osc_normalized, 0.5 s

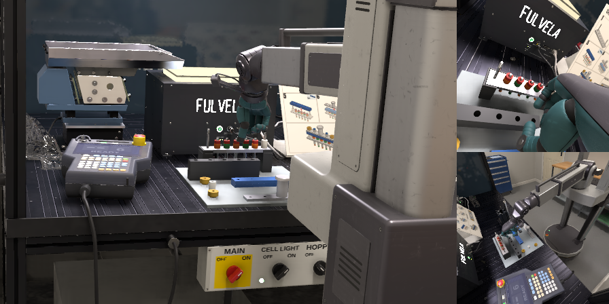R 776 78 102, -2 8 -100, 91 -42 -6, 10, tips 18 28 104, 18 68 106, 6 36 87, -9 31 78, -18 32 70. Base. Camera -930 640 509, 93 -29 -23, -28 -96 6

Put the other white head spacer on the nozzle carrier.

[-0.386, 0.429, -0.207, -0.082, 0.030, -0.523, 0.80, 0.000, 0.000, 0.000, 0.000, 0.000, 0.000, 0.000, 0.000, 0.000, 0.000, 0.000, 0.000, 0.000, 0.000, 0.000, 0.000, 0.000, 0.000]
